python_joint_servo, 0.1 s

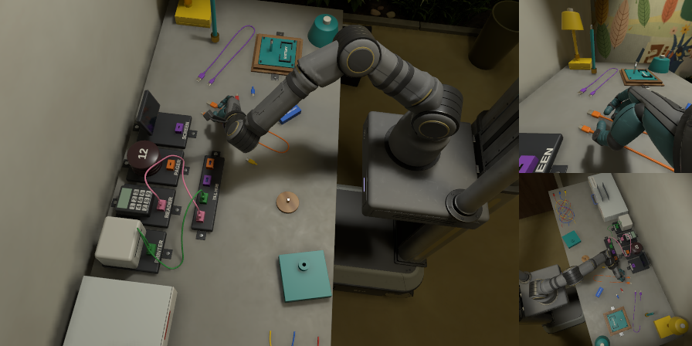R joints 11 52 32 90 90 -74 9, 595 -49 44, 65 -23 -72, -34 -94 0, 6, tips 15 26 90, 15 53 92, 5 37 63. Torso joints 542. Base. Camera 437 622 1047, 2 -44 -90, -99 -12 4
arm.servo_j([0.198, 0.914, 0.555, 1.569, 1.563, -1.296, 0.152])
arm.gripper.move(0.006)
arm.move_thumb(0.015, 0.026, 0.090)
arm.move_index(0.015, 0.053, 0.092)
arm.move_middle(0.005, 0.037, 0.063)
torso.move(0.542)
base.move(0.000, 0.000, 0.000)

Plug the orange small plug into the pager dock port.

arm.servo_j([0.160, 0.976, 0.536, 1.512, 1.560, -1.331, 0.206])
arm.gripper.move(0.007)
